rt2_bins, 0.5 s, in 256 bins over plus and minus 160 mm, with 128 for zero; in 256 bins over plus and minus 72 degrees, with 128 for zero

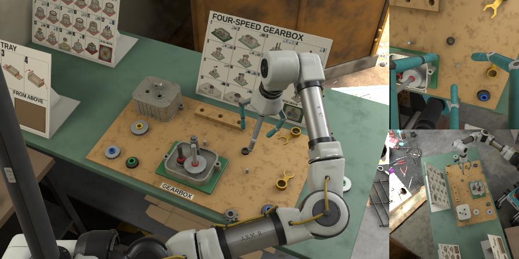R 534 -459 146, 7 16 -98, -73 -67 -16, 74, tips 0 -44 200, 38 22 199, -37 22 199. Base. Camera -278 -378 1157, 64 7 -77, 3 -100 -7

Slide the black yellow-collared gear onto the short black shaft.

0 143 45 98 135 119 145 147 128 128 128 128 128 128 128 128 128 128 128 128
